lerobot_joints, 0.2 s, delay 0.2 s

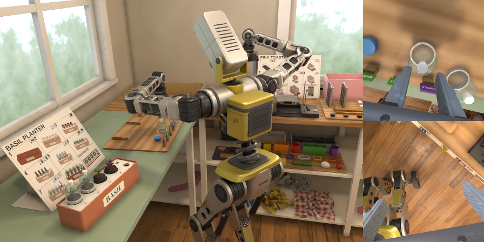R joints 3 106 31 119 -58 110 -141, 281 -350 1116, 0 0 -100, 0 -100 0, 110. L joints 84 23 -79 82 83 -98 100, 499 87 935, 0 0 -100, 67 -74 0, 36. Torso joints 374. Base. Camera -925 927 1583, 76 -52 -39, -58 -81 -6
{"right_j1.pos": 2.8, "right_j2.pos": 105.6, "right_j3.pos": 31.1, "right_j4.pos": 119.5, "right_j5.pos": -58.0, "right_j6.pos": 109.6, "right_j7.pos": -140.8, "right_grip.pos": 100, "left_j1.pos": 84.5, "left_j2.pos": 22.6, "left_j3.pos": -78.6, "left_j4.pos": 81.6, "left_j5.pos": 83.5, "left_j6.pos": -98.4, "left_j7.pos": 100.0, "left_grip.pos": 32, "t1.pos": 374.0, "forward.pos": 0.0, "left.pos": 0.0, "turn_left.pos": 0.0}

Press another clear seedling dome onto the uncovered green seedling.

{"right_j1.pos": 2.8, "right_j2.pos": 105.5, "right_j3.pos": 31.1, "right_j4.pos": 119.5, "right_j5.pos": -58.0, "right_j6.pos": 109.6, "right_j7.pos": -140.8, "right_grip.pos": 100, "left_j1.pos": 81.8, "left_j2.pos": 23.2, "left_j3.pos": -79.5, "left_j4.pos": 81.9, "left_j5.pos": 81.5, "left_j6.pos": -96.0, "left_j7.pos": 99.6, "left_grip.pos": 32, "t1.pos": 374.0, "forward.pos": 0.0, "left.pos": 0.0, "turn_left.pos": 0.0}
